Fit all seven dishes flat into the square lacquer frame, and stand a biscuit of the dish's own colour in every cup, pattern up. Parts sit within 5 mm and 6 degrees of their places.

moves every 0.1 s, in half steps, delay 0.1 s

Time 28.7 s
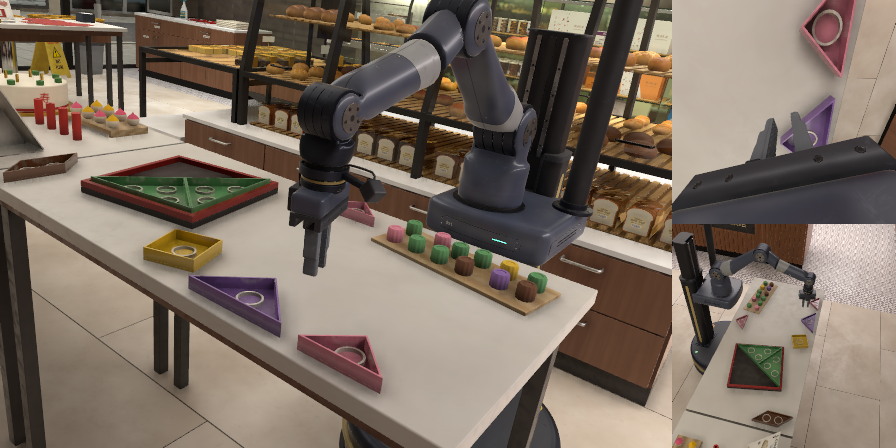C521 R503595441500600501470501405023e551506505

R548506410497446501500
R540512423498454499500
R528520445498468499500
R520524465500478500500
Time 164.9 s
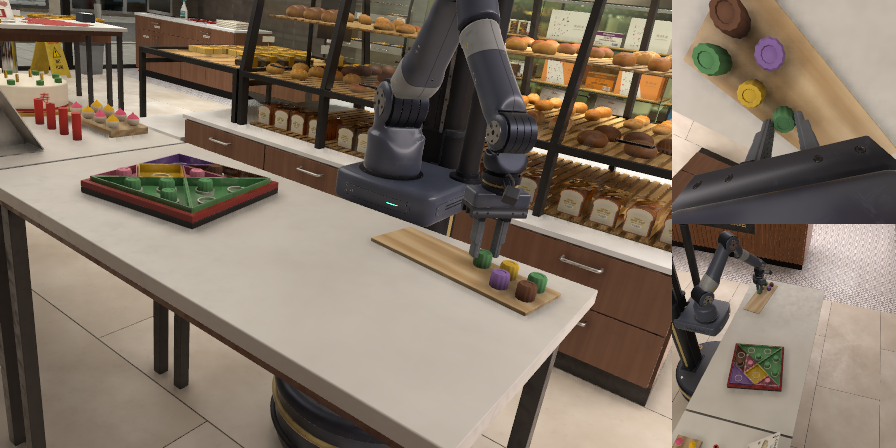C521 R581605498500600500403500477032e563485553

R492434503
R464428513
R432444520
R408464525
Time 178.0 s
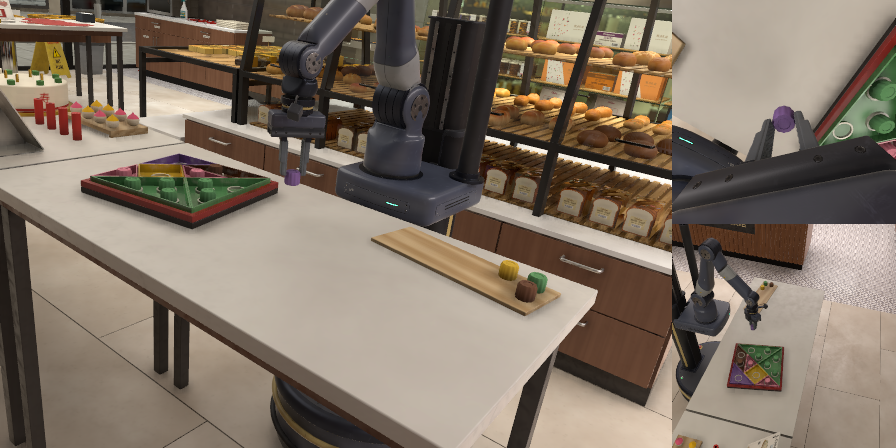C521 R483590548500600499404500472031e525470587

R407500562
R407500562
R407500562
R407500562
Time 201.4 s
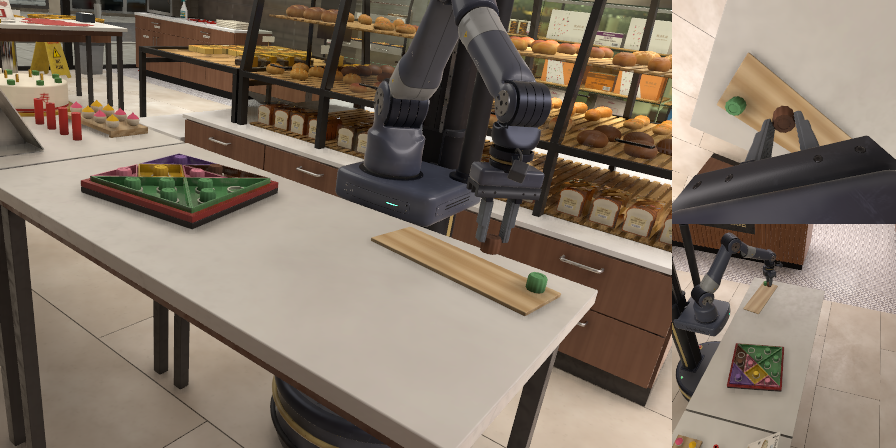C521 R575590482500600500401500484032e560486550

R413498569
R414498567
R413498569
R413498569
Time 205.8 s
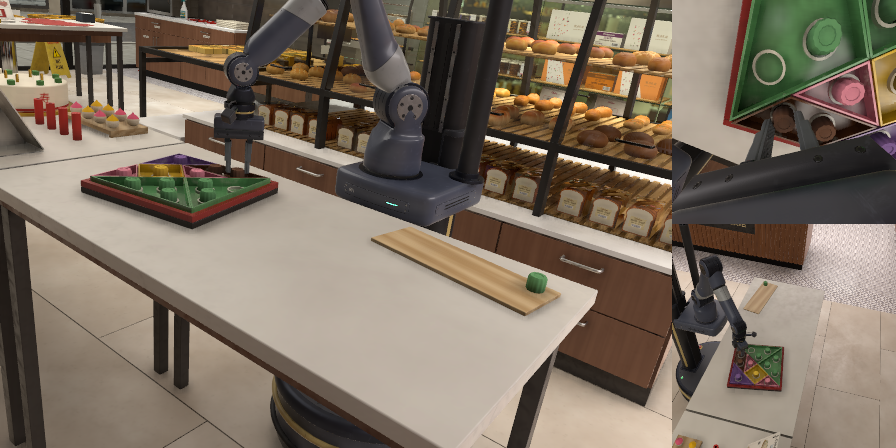C521 R452602578500600500401500484032e502477593

hold
hold
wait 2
R506472496
R518448488500500500503
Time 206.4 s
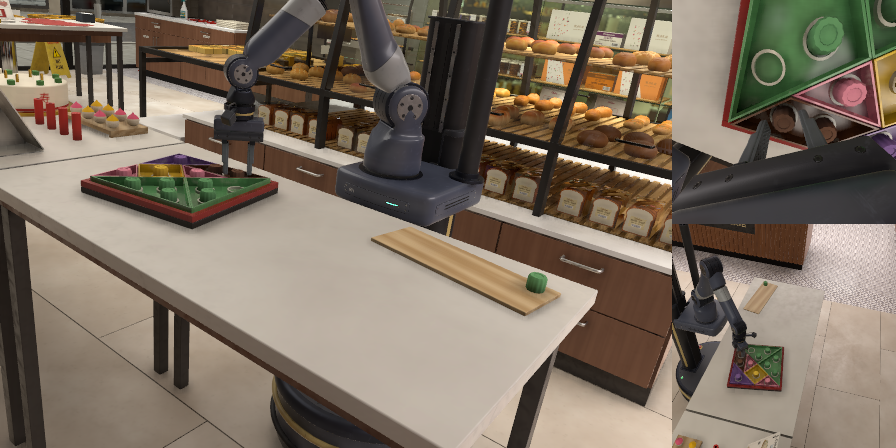C521 R452603578500600500401500484044e501478593

R548452471
R575472454
R586486444
R589494441
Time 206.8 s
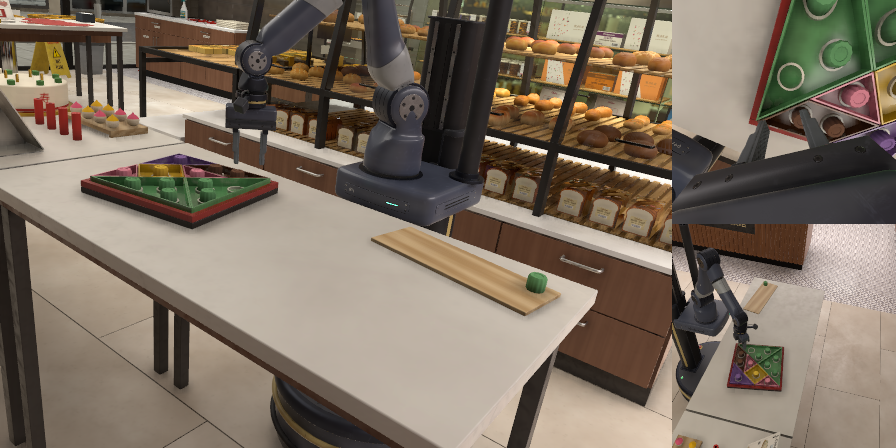C521 R461594572500600500401500484047e513472593

R589498443
R590500444
R589500443
R589500441
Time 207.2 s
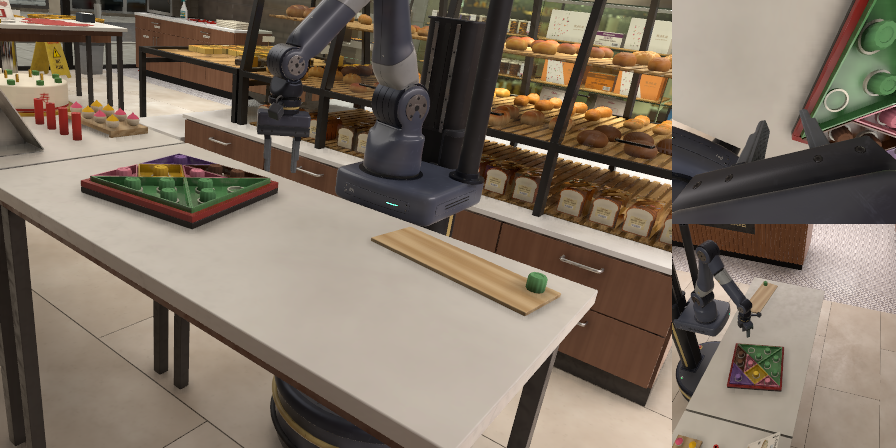C521 R481593559500600500401500484047e524469590

R589500441
R589500443500502500500
R589500443
R589500443
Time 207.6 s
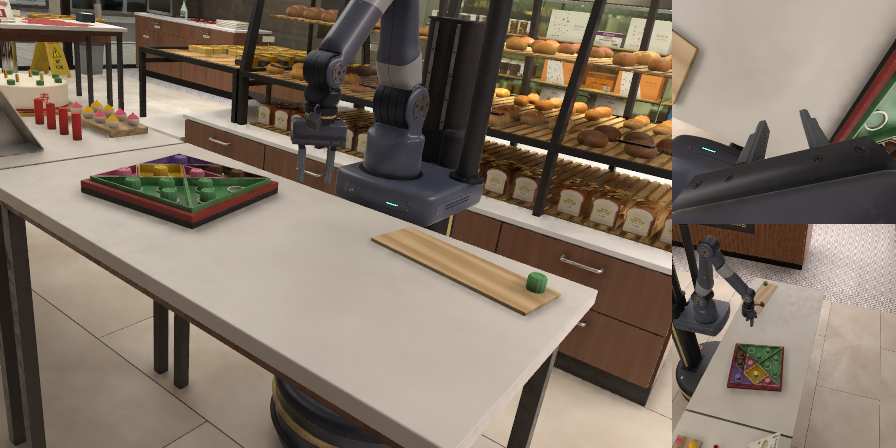C521 R500593546500600501401500485047e531468587

R589500441
R588500440
R588500440
R589500441
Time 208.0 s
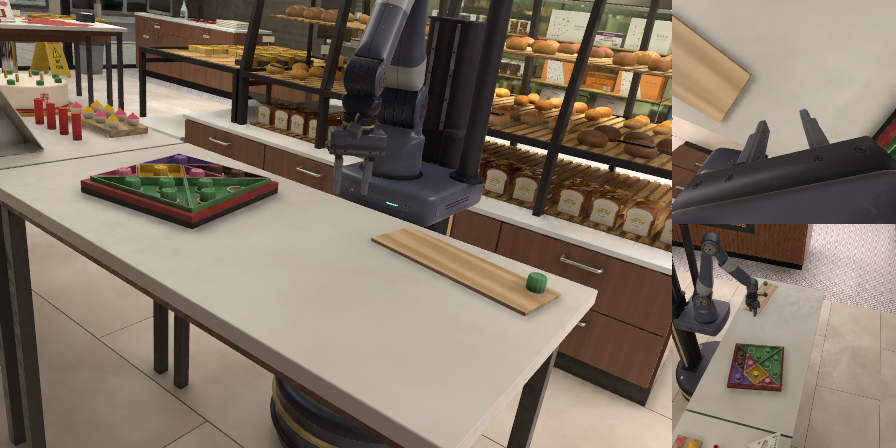C521 R519593533499600501401500485047e537469582

R589500441498500499500
R589502441
R588500440
R588500440
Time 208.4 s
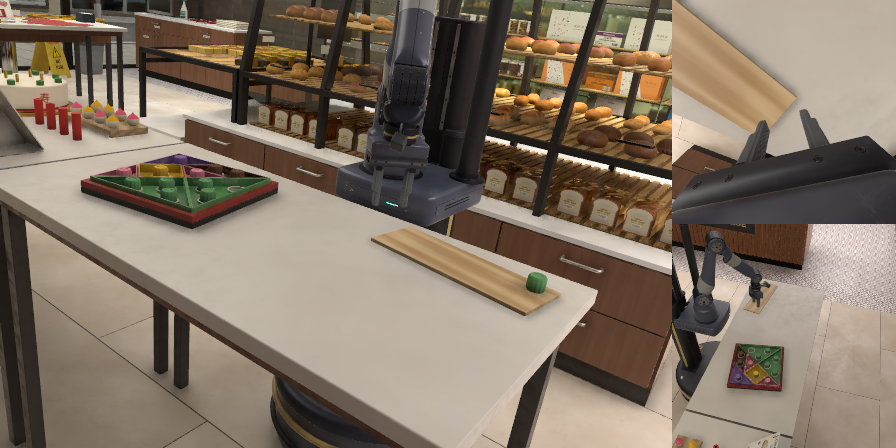C521 R536593522499600500401499485047e543471575

R590500439
R589500441
R587500442
R588500440
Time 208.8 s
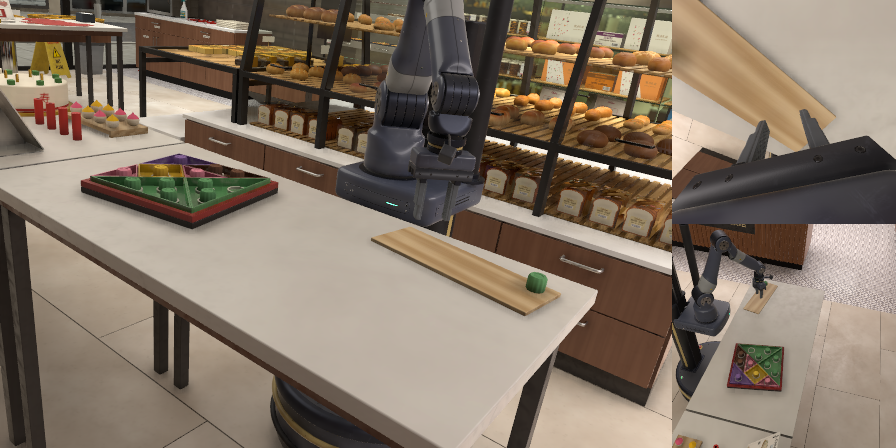C521 R558593507500600500401500485047e551475566

R588500440
R587500442
R589500441
R588502445
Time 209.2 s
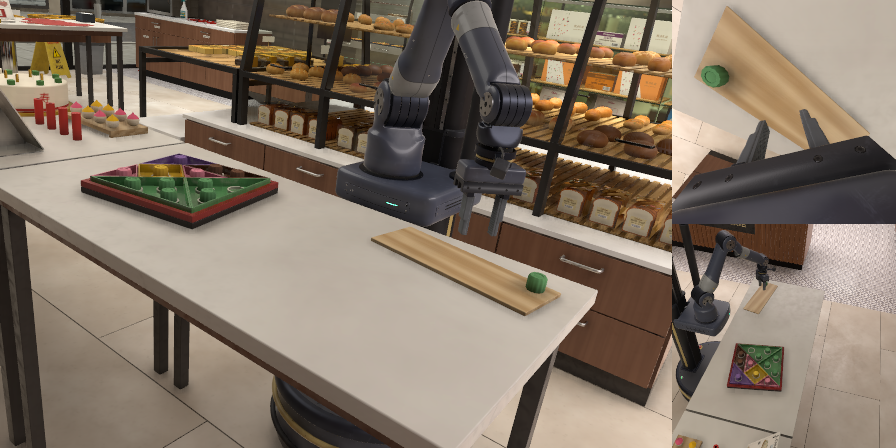C521 R578594493500600500401500485047e560481556

R582506449
R574510452
R556516463500502500500
R536520477
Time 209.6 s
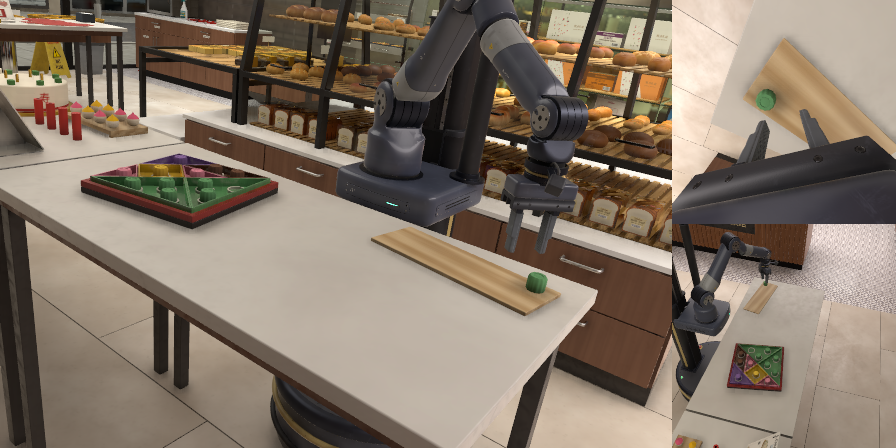C521 R594595483500600500401500485047e569491547

R518514488498500499500
hold
hold
hold
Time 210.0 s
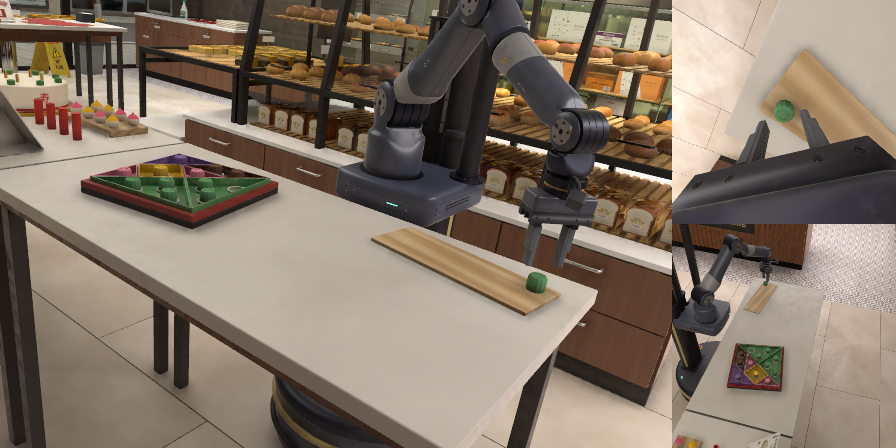C521 R601598478500600500401500486047e572495544

hold
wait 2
R497496503
hold
R499498502
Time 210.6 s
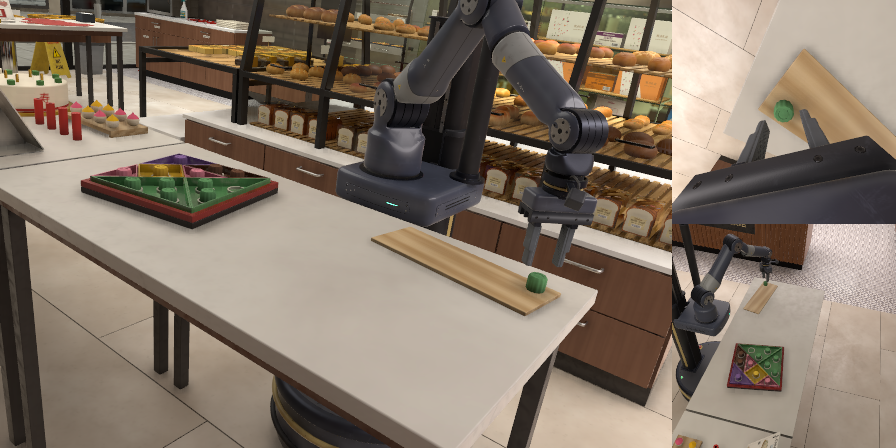C521 R601598478500600500401500486047e572495544

hold
hold
R499510502
R501522503
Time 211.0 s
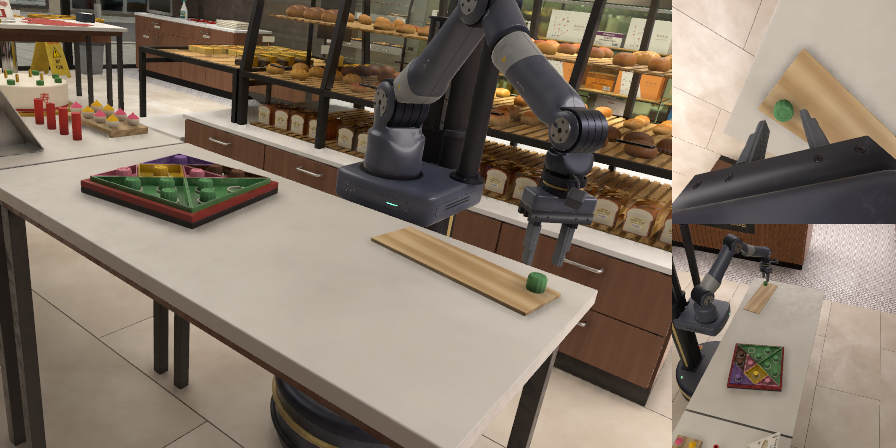C521 R600598478500600500401500486047e572495544

R502528501
R499526502
R497520501
R499512502
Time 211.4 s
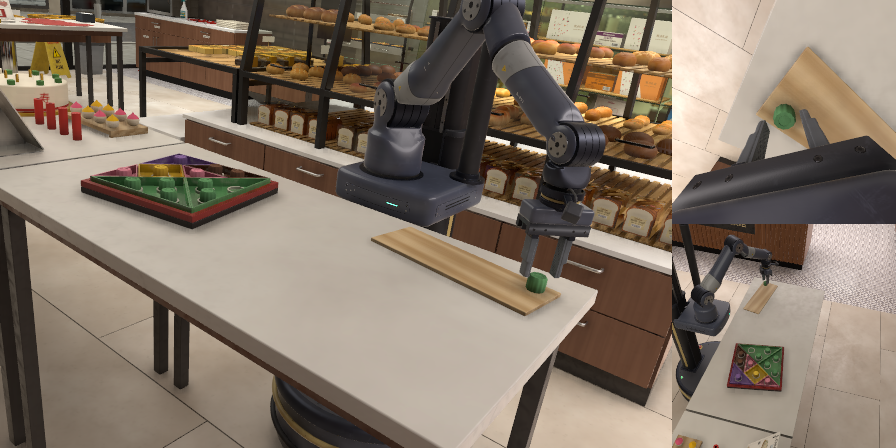C521 R601603478500600500401500486047e573497542

R499506502
hold
hold
R499498502500500500481
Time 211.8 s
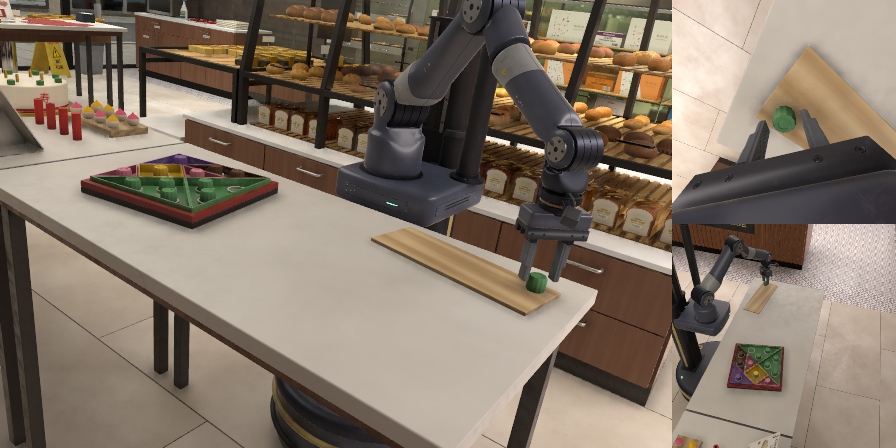C521 R601605478500600500401500486047e573498542

hold
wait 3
R499500502500500500495
hold
hold
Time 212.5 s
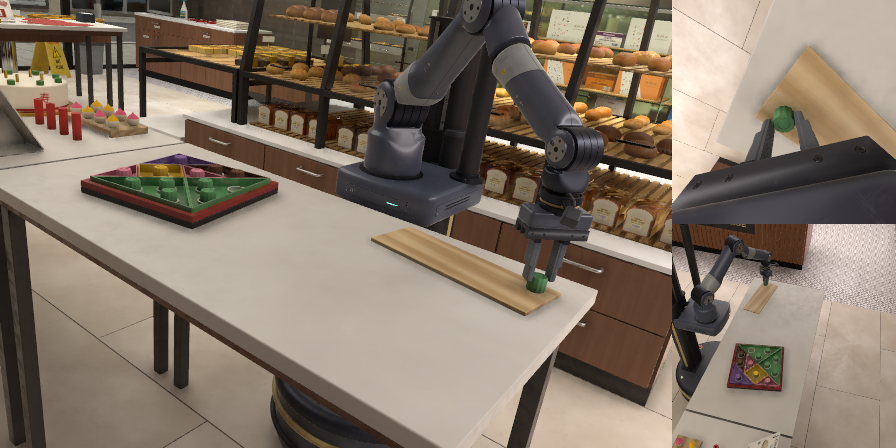C521 R601605478500600500401500486032e573498542

R499468502
R494436504
R465428520
R436442537
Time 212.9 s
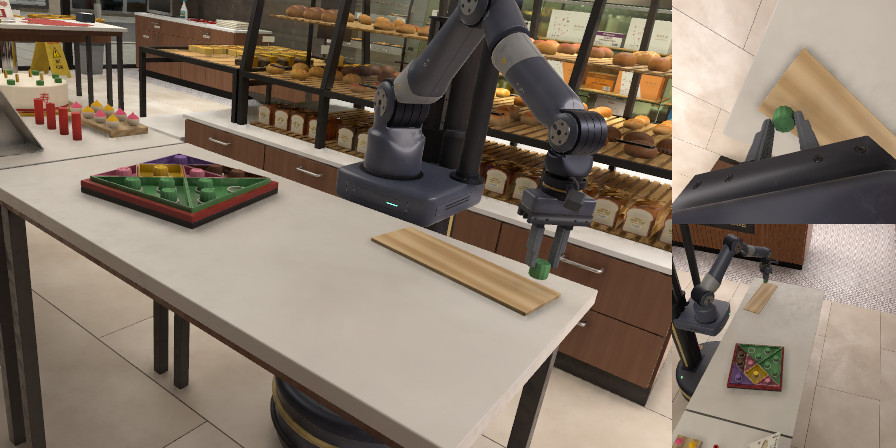C521 R600597479500600500401500486032e572495544

R415462548
R408482551
R404494554
R403496556
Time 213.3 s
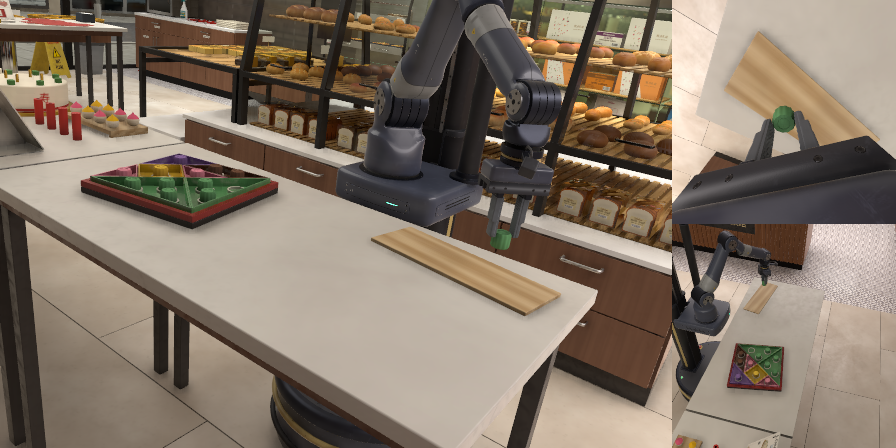C521 R581590489500600500401500486032e562484554

R406498555
R404498554
R401498555
R404498554500500500500
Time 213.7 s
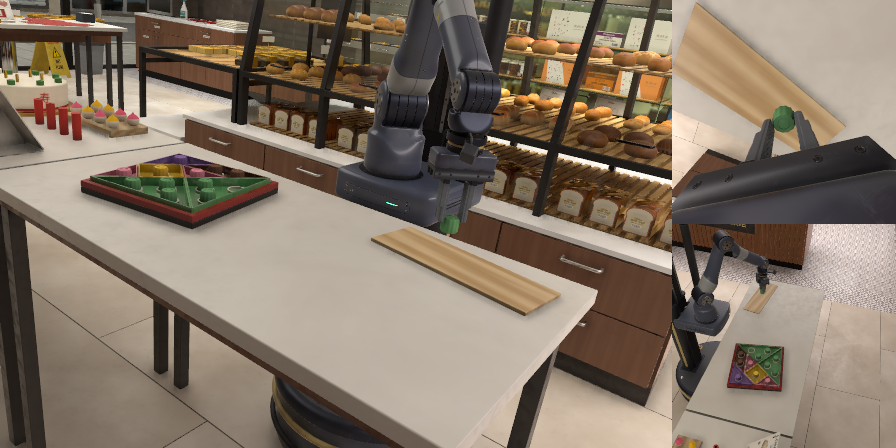C521 R560590501500600500401500486032e552476563

R406498555
R404498554
R401498555
R404500554
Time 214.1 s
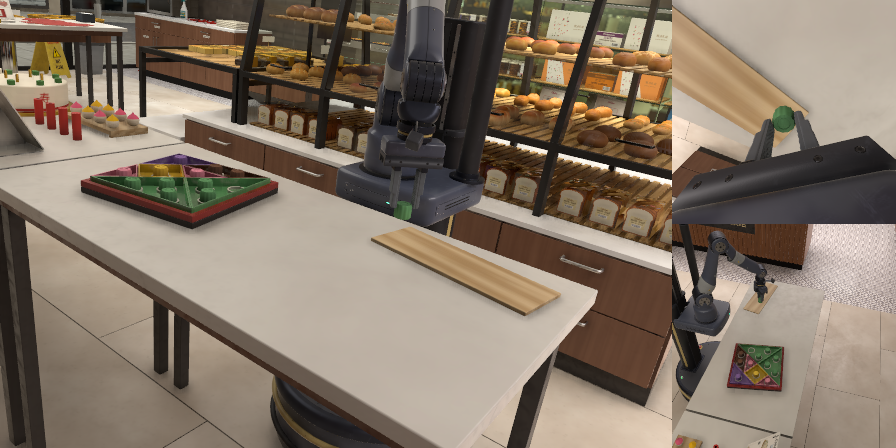C521 R539590513501600500401500486032e544472571

R404500554
R404498554
R404498554
R404498554
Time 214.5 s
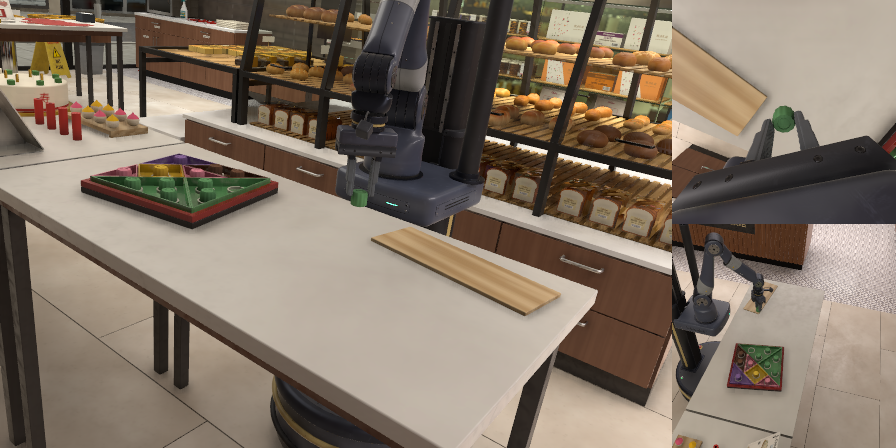C521 R519590525500600500401500486032e537470579

R402500553
R405500552
R405498552
R402498553500500500500
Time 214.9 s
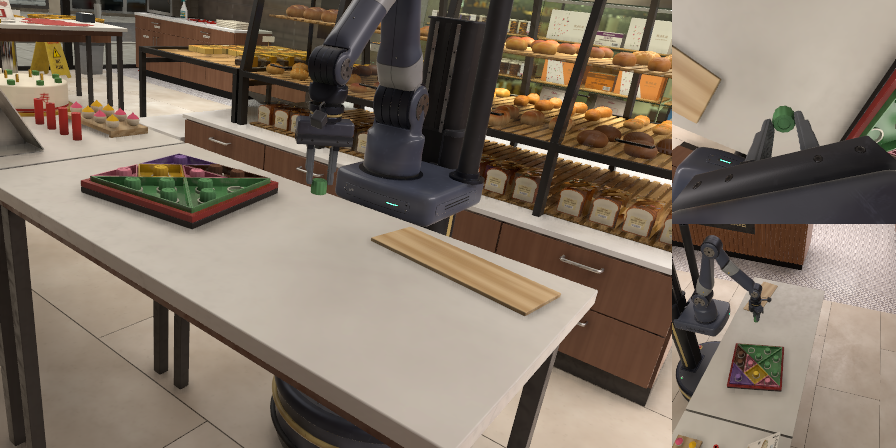C521 R498590536500600500401500486032e531469583

R402500553
R402500553
R402500553
R403502551
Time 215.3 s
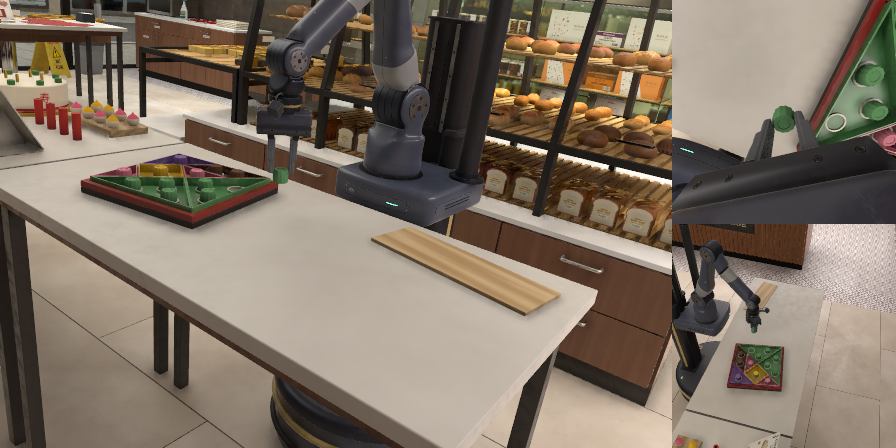C521 R477590549501600499401501486032e523470586

R409504547
R417510544
R435518535
R455522522
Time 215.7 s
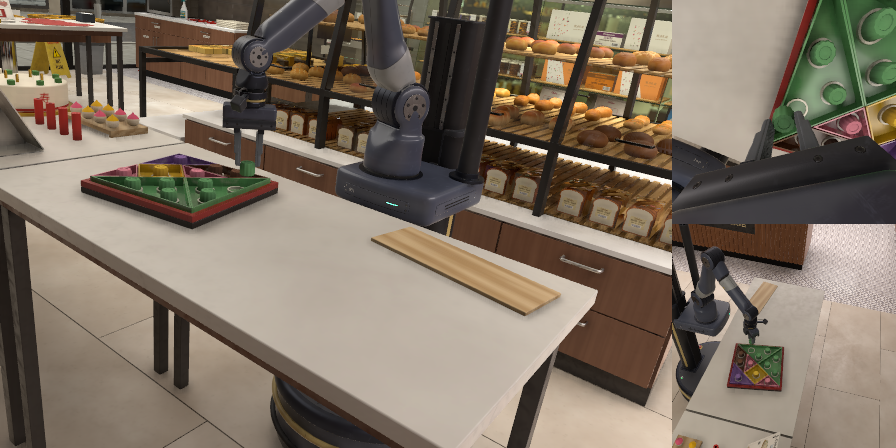C521 R459592559501600500401500486032e513473588

R478514510
R494504504
hold
hold
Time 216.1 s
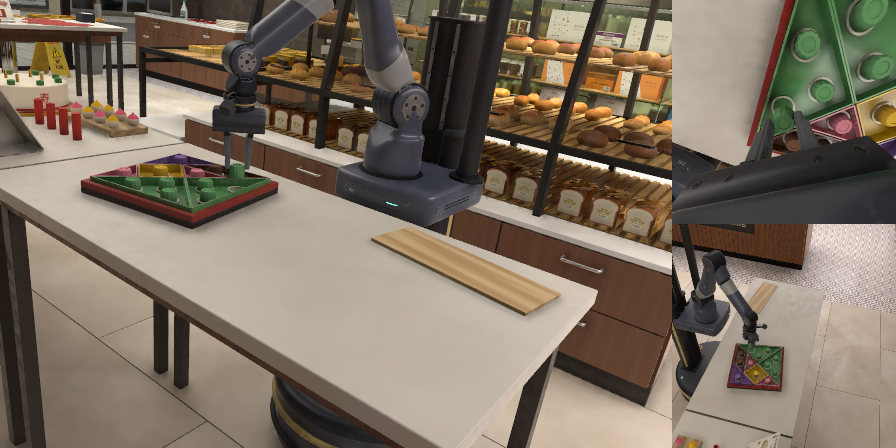C521 R454594561500600500401500486032e507476587

R500498500
hold
hold
R501500498
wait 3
R502512501
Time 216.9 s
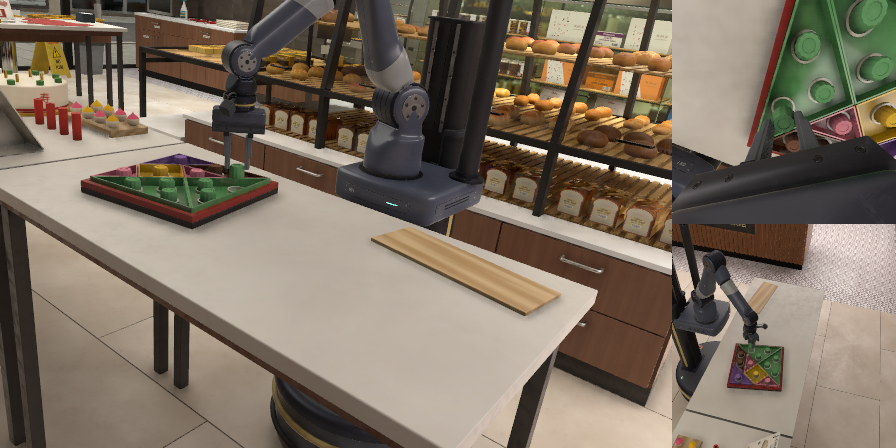C521 R454594561500600500401500486032e507476587

R504524502
R502530501
R502530501
R500526500
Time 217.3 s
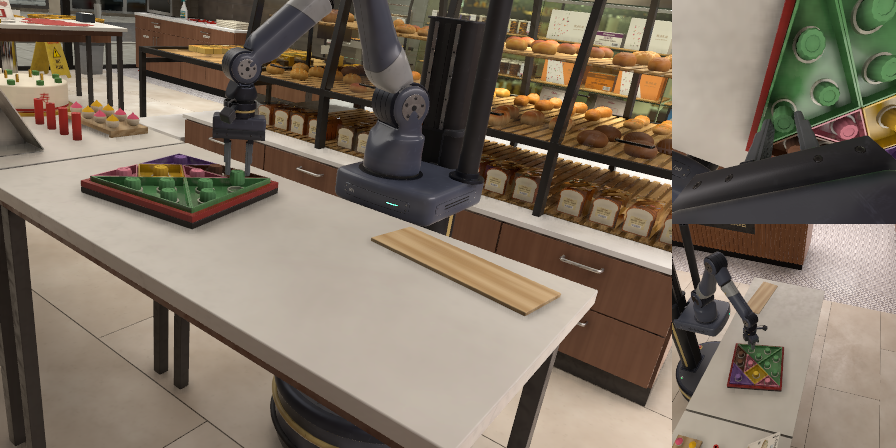C521 R455599561500600500401500486032e505477586

R502518501500500500512
hold
hold
hold
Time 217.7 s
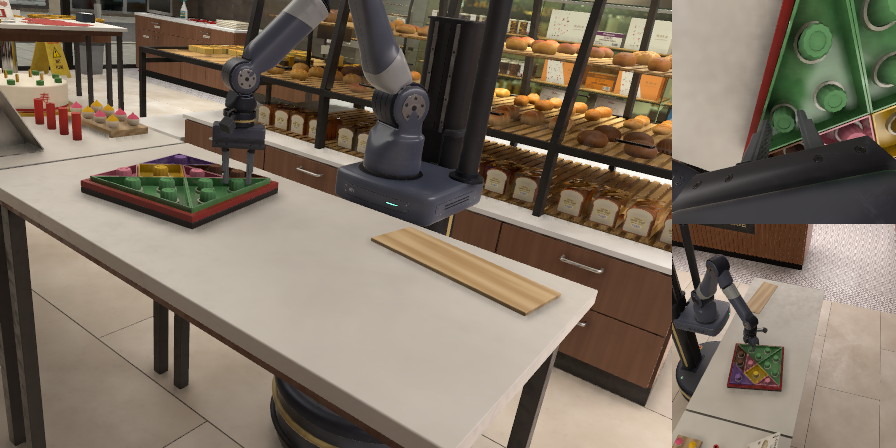C521 R455603561500600500401500486043e502479585

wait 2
R500500500
R500496500
R502472501
R503442503
R507420505
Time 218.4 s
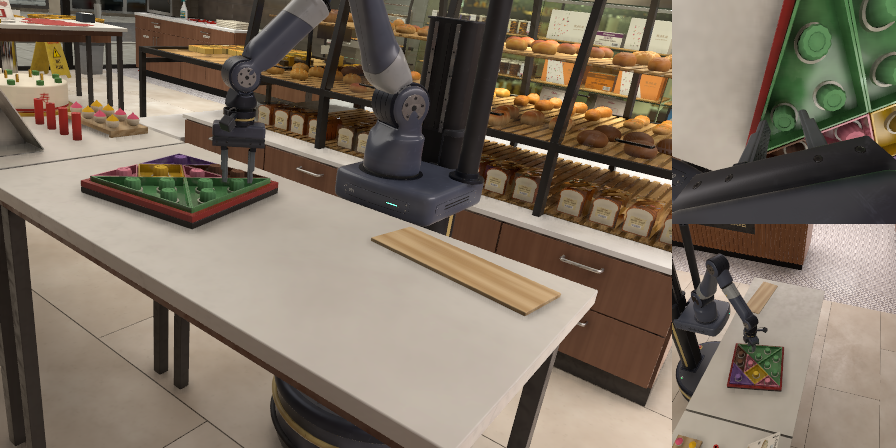C521 R455601561500600500401500486044e504478585

R514412508500500500536
R530414516
R544424524
R553438528
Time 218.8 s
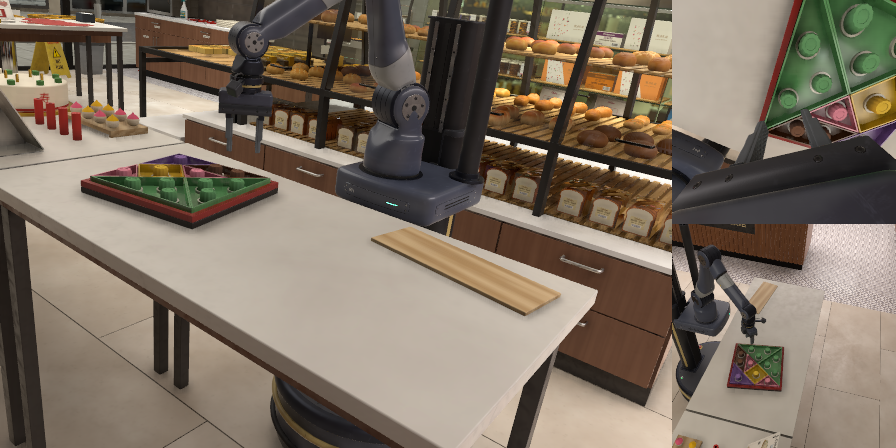C521 R458582563500600500401500486054e517471592

R557452529
R551466527
R539478521
R521490512
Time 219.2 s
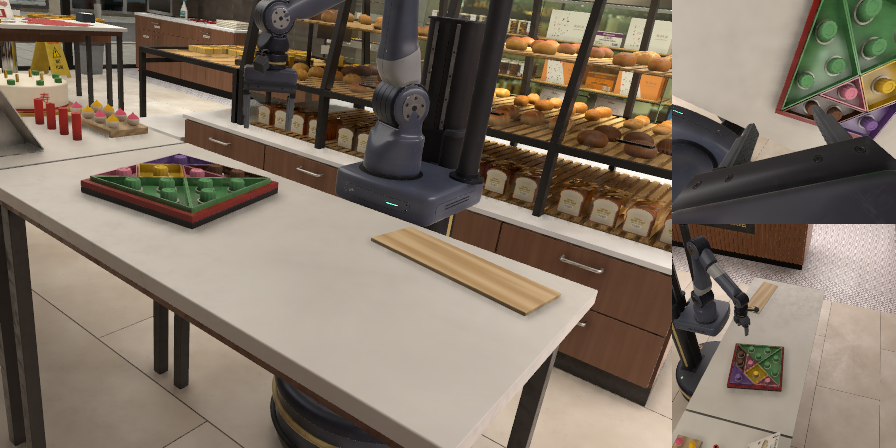C521 R470571568499600500401499486080e533466600

hold
hold
hold
hold
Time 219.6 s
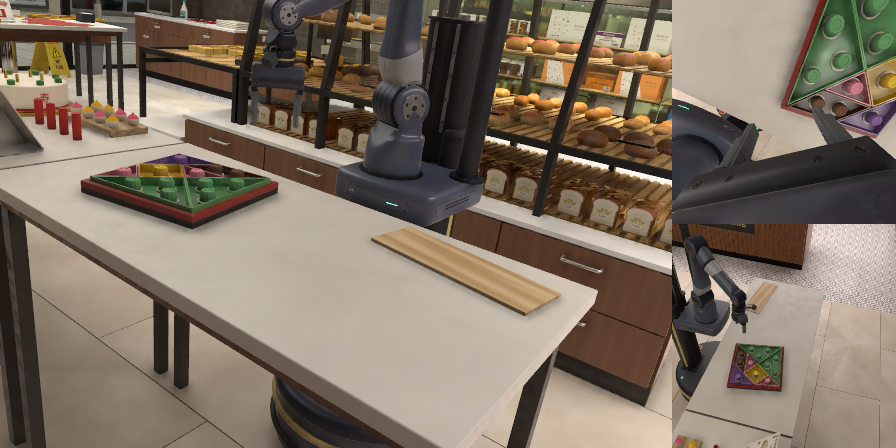C521 R473570570500600500401500486080e536466601

hold
hold
hold
hold
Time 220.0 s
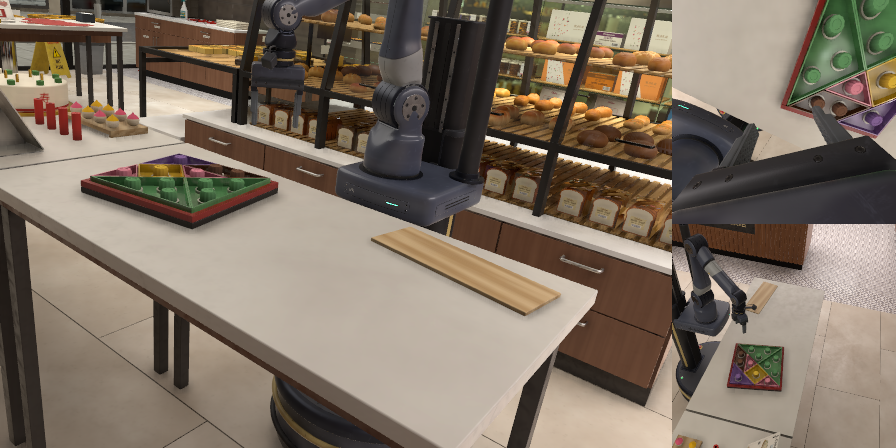C521 R473570570500600500401500486080e536466601

hold
hold
hold
hold
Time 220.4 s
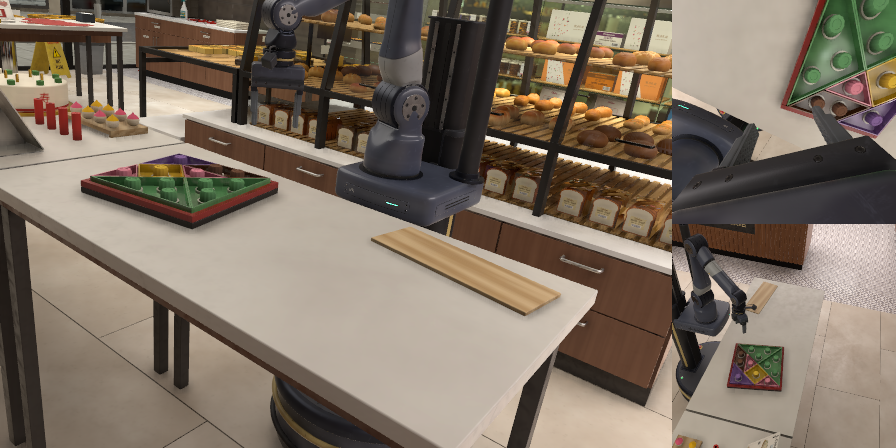C521 R473570570500600500401500486080e536466601

done
